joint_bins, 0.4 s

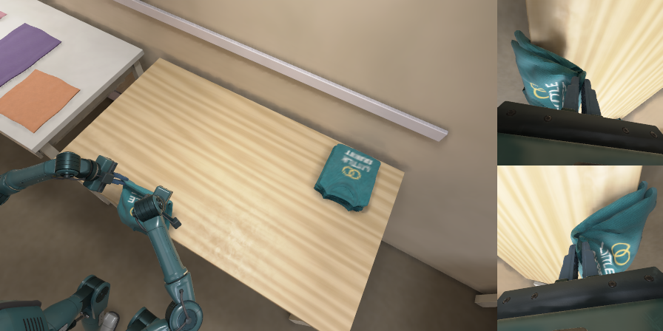R joints 73 28 -61 90 -113 86 141, 570 -85 912, 33 27 -90, -94 0 -35, 8. L joints 72 30 -60 92 -113 85 141, 567 89 911, 34 -28 -90, 93 0 36, 6. Torso joints 298. Base. Camera 400 -482 1844, 42 20 -89, 48 -88 3

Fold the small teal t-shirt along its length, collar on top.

133 113 124 91 133 131 112 16 132 113 125 91 134 130 112 13 128 128 128 128
